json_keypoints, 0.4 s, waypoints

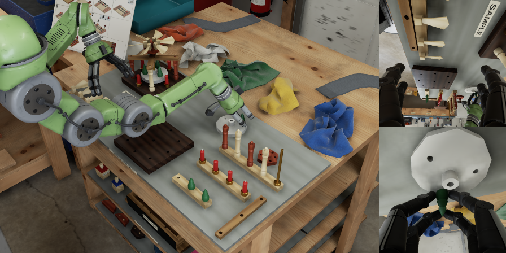R 768 -231 911, 51 -21 -83, 38 93 0, 20, tips 18 -18 147, 18 18 147, -18 7 144, -18 -7 144. L 491 143 1007, 5 -50 -87, 100 9 0, 126, tips 18 74 147, 18 -74 147, -18 -74 147, -18 74 147. Base. Camera -177 -999 1885, 51 57 -64, 73 -68 -2
{"right": {"points": [706.3, -205.7, 1011.2, 760.4, -249.2, 911.4, 775.5, -212.2, 911.4], "thumb": [18.0, -18.3, 146.7], "index": [18.4, 17.7, 146.8], "middle": [-18.4, 7.4, 143.9], "ring": [-18.4, -7.4, 143.9]}, "left": {"points": [486.0, 202.6, 1111.3, 564.2, 149.2, 1007.6, 418.7, 136.6, 1007.2], "thumb": [18.4, 73.9, 146.6], "index": [18.4, -74.1, 146.5], "middle": [-18.4, -74.1, 146.5], "ring": [-18.4, 74.0, 146.6]}, "base": [0.0, 0.0, 0.000]}

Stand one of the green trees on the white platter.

{"right": {"points": [707.4, -205.5, 1036.9, 757.4, -255.8, 936.4, 778.5, -205.7, 936.4], "thumb": [18.0, -24.8, 146.1], "index": [18.4, 25.2, 146.6], "middle": [-18.4, 22.6, 145.5], "ring": [-18.4, -22.6, 145.4]}, "left": {"points": [485.0, 202.6, 1111.9, 563.3, 149.1, 1008.2, 417.8, 136.5, 1007.7], "thumb": [18.4, 74.0, 146.6], "ring": [-18.4, 74.1, 146.5]}, "base": [-0.3, -0.1, 0.000]}
